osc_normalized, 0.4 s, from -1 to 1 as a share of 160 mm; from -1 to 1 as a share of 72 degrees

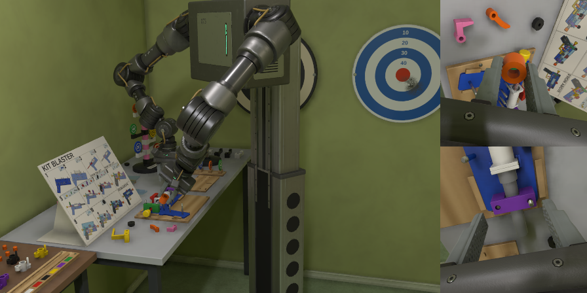R 171 -316 84, 0 0 -100, 67 -74 0, 66. L 319 -39 123, 25 -54 -80, 51 -63 58, 26. Base. Camera 992 1447 716, -50 -83 -25, -85 52 -3

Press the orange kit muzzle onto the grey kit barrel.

[0.033, 0.055, 0.018, 0.026, 0.008, 0.038, 0.25, -0.112, -0.110, 0.072, -0.045, -0.105, -0.083, 0.66, 0.000, 0.000, 0.000]
